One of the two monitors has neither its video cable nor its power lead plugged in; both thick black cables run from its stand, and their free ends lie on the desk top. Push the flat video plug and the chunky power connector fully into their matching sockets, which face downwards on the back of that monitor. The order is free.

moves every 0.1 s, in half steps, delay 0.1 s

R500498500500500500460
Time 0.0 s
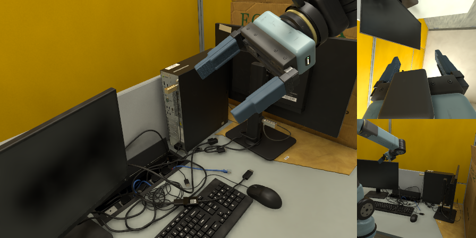C532 R512540330416551479540530413094e593480240

R503510510498500494460
R505526526493498488460
R508548547490496480460
R513568563486496473460
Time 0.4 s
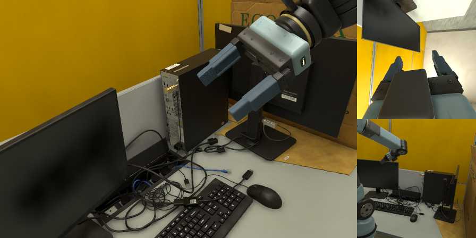C532 R513544334420555476542524413075e591479244

R516578573483496468460
R516580576484496467500
R516580576486498468500
R519578577486498468500
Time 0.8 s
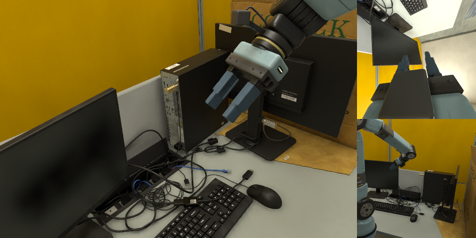C532 R516561349435568467548504413039e581475267

R517578578488500469500
R516576576490500470500
R517576575492500471500
R517578578492500471500
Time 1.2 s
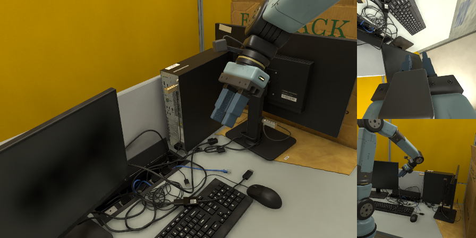C532 R520578366451578460547485413031e571476292

R519576577494502472500
R517576578496502472500
R517574578500502474500
R515576579502502476500
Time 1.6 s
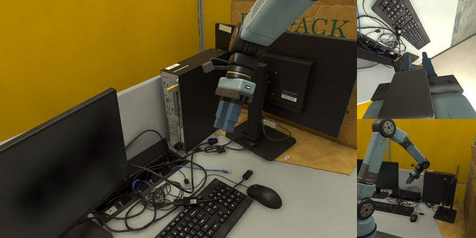C532 R524595382468584457542472414031e561483315

R517576578504504476500
R515576579506504475500
R515574579509504478500
R514576580510504480500
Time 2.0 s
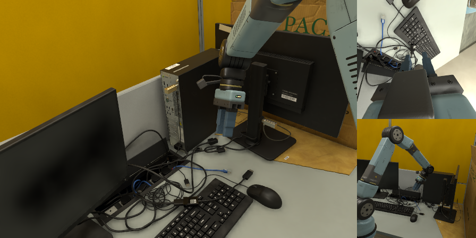C532 R527612400482590459535467412031e553493333

R514574580514504482500
R512576581515504483500
R512576581519504485500
R512576584521504489500
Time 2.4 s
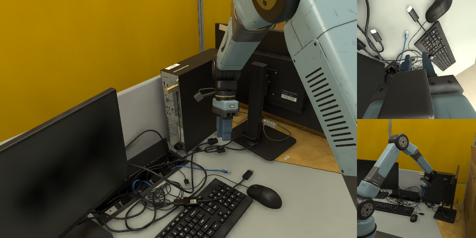C532 R530629417493594468528471409031e545504347

R509574584524506492500
R509576584528506494500
R506566574529506498500
R504552558524506502500
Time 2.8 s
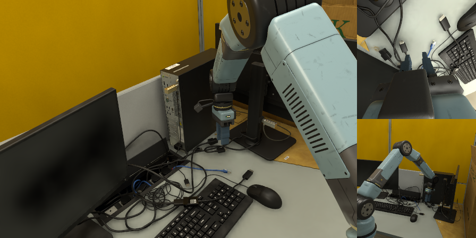C532 R532646435499599485523486404031e539516357

R502530536516504501500
R499508516
R500496503
R502496499501500502500
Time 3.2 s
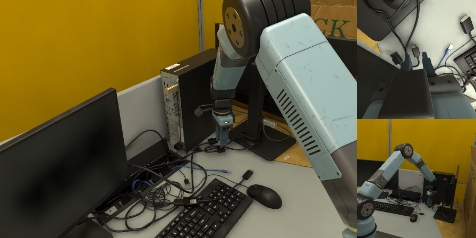C532 R532652442498600494521494402031e538521361

hold
hold
hold
hold
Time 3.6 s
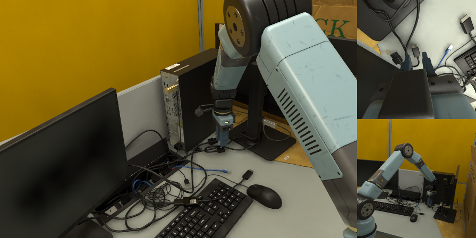C532 R532652441498600494521495402031e538520361

R502494499
hold
hold
hold
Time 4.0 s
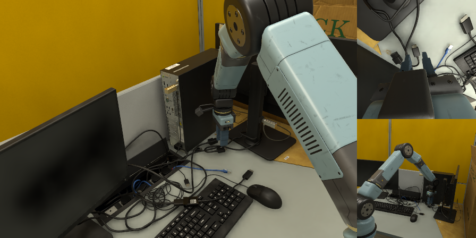C532 R532652441498600494521495402031e538520361

R499506498501496502500
R496518498502492503500
R495530496505490506500
R495534496506490505500
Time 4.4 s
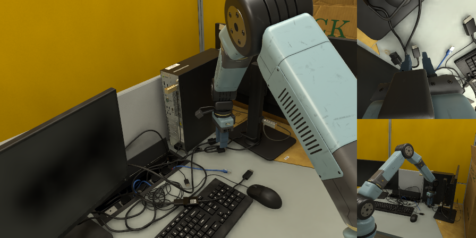C532 R531655441496600495525496403031e539521362

R495532496504494505500
R496528498
R500520500
R499514498
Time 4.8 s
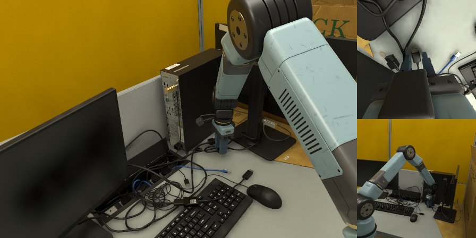C532 R530662441494600497528499404031e540523364

R502506499
hold
hold
R500496500502498499469
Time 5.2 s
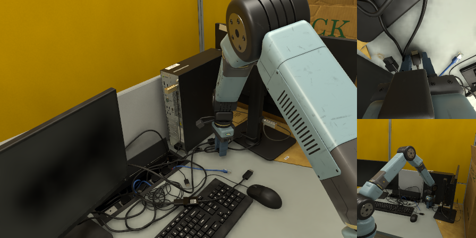C532 R530664441493600497528499404031e540525365

hold
R499496498500500500500
R502496499
hold
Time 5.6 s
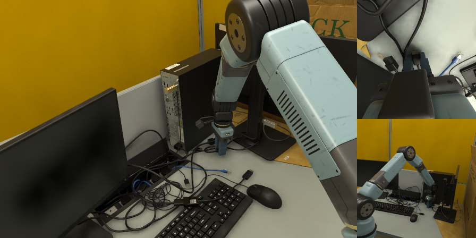C532 R530664441494600497529499404021e539525365

hold
hold
hold
R503482500504498495500
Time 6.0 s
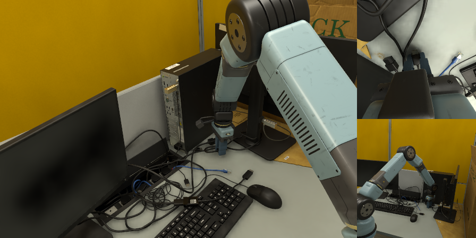C532 R530664441494600497529499404020e540525365

R507468502506498488500
R509460505509496478500
R516462511512494470500
R518460514517494467500
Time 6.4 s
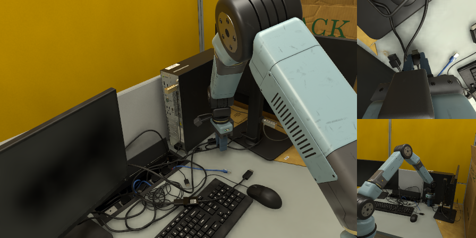C532 R532658442505600502531500405020e534522361

R522460516516494465500e430502458
R523462517516492465500
R525464519516492465500
R524468522516494465500
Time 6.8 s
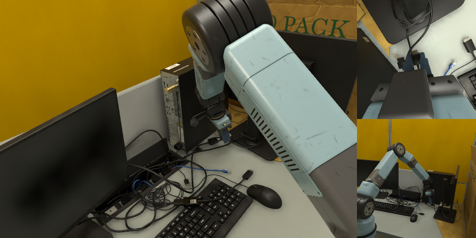C532 R536650446529595515536503407020e520522353

R527468525516494465500
R530468525516494465500
R531470527518494464500
R532472528518492464500
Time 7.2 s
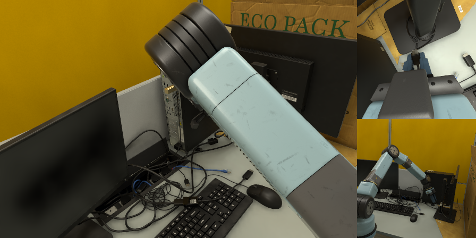C532 R542644451550582526541504409020e505529346

R530472530516492465500
R533474530516494465500
R534476532516494465500
R534476532516492465500
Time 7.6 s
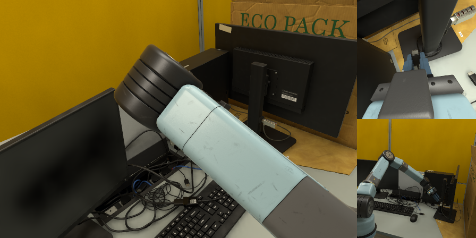C532 R549639458567564538547503412020e491542342

R534476532516492465500
R533478530518494464500
R534478532518494464500
R533478533516492465500
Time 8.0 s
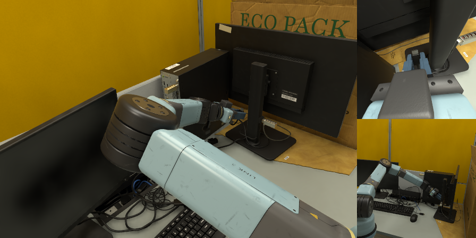C532 R556634464578540548552501414020e479562340

R534480532516494465500
R534482532516494465500
R533484533516494468500
R533486530510494477500
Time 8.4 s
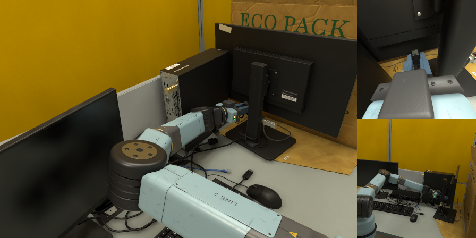C532 R563631472583514554555497417020e473588341

R528488526506496485500
R519492515
R508498504
hold
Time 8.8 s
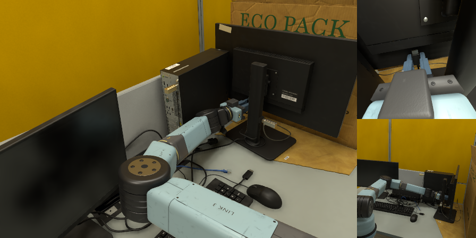C532 R568630476582504557557495418020e475602344

hold
R503488498493502500500e506460508
R506482498487504503500e510432513
R506482498488506504500e510444513
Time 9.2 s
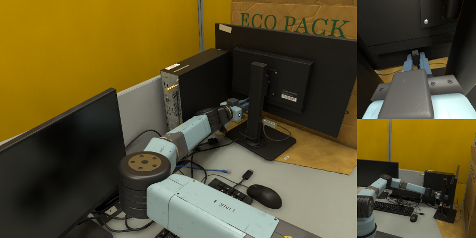C532 R568628476583506556556492418020e475600345

R502488499e505476506
R502490499e502492503
R502490499
R499492496
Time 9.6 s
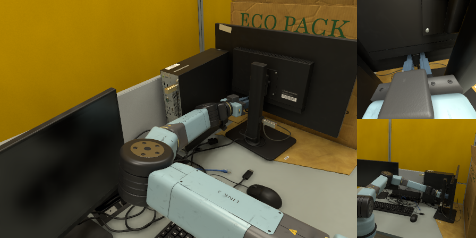C532 R568626476584509554554490417020e476592346

R498494494
R500494493
R500494490503502498500
R500492493509502495500
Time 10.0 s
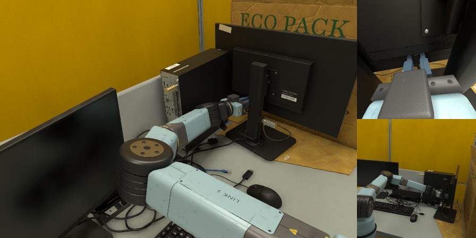C532 R568626476584510554555490417020e476591346

R501492494514502495500
R499492496514500495500
R499492496510498497500
R498492494508496497500
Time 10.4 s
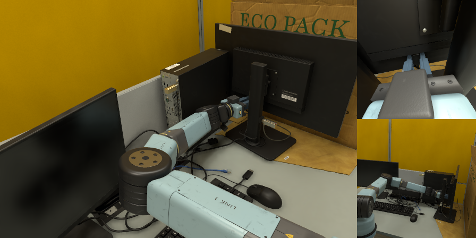C532 R569626476584504554555494416020e475597345

R498492494506496498500
R499492496506496498500
R499492496506496498500
R499490498509498498500
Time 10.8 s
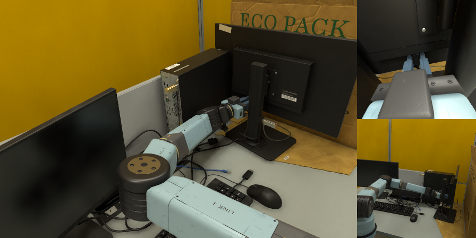C532 R569626476582502557557496418020e475601344

R499490498510502497500
R500484500510502497500
R500482500508502497500
R500484500
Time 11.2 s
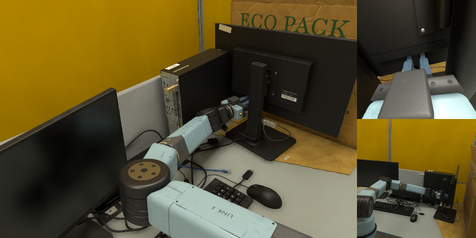C532 R569625476583498556556500417020e475605344

hold
hold
hold
R500482500
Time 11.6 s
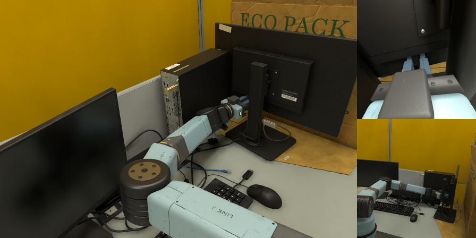C532 R569625476583498555555500417020e475605344

R500474500
R500464500
R500460500
R502458499
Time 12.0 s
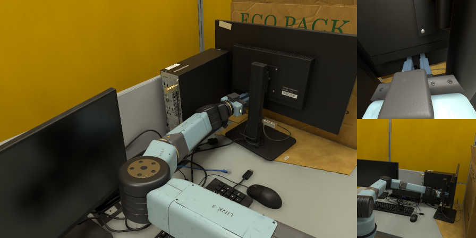C532 R569621476583498555555500417020e475603344

R502454499
R502454499
R502454499
R502460499
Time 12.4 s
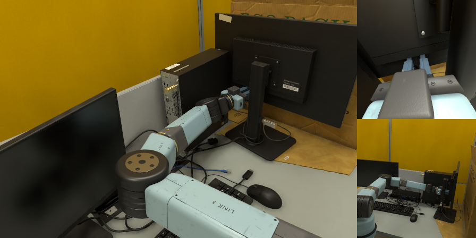C532 R569614476583498556556500417020e474598344

R502462499
R502468499502500496500
R502474499
R502478499
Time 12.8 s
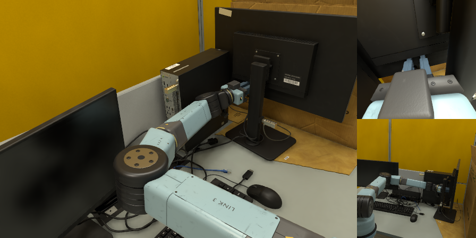C532 R569608476583497555555500417020e474595344

R502480499503500498500
R502478499
R502478499504500495500
hold
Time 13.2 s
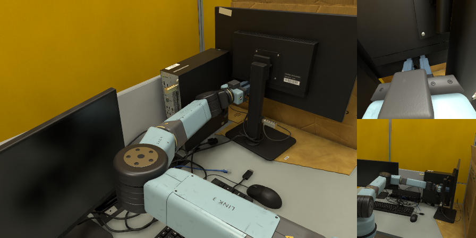C532 R569608476583498555555500417020e474594344

hold
R502482499
R502486499
R502494499
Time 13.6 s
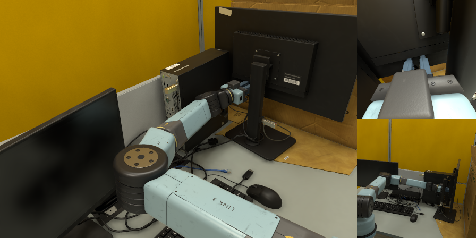C532 R569608477583497555555500417020e474594344

R502500499
R502504499
R500508497
hold
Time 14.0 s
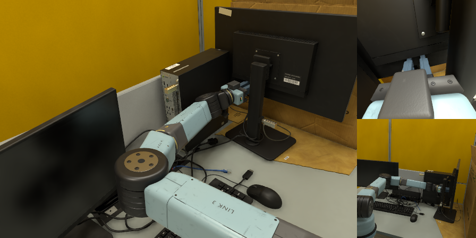C532 R569608477583495555555500417020e474597344

hold
hold
R502492499500500500500
hold
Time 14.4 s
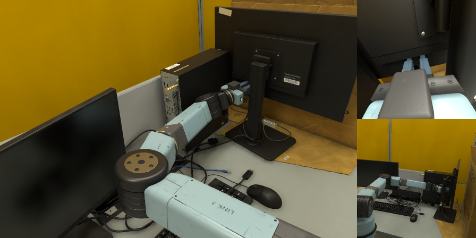C532 R569608477583494555556500417020e474598344

hold
hold
R502492499500500500500
hold
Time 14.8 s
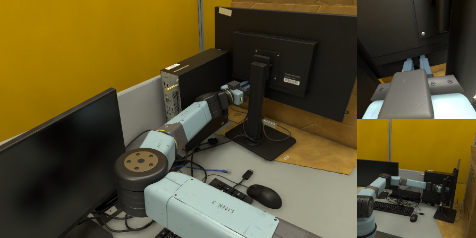C532 R569608477583495555555500417020e474597344

hold
hold
R502496499502500499513
hold
